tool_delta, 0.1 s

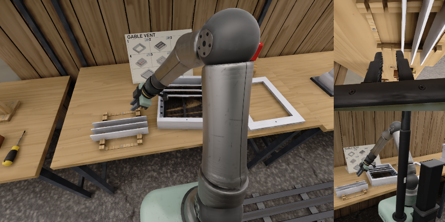R -164 567 484, -63 78 4, 13 15 -98, 22. Base. Camera 696, 0 78 62, 100 0 0

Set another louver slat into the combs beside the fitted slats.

R466516538490500505500 B500500500
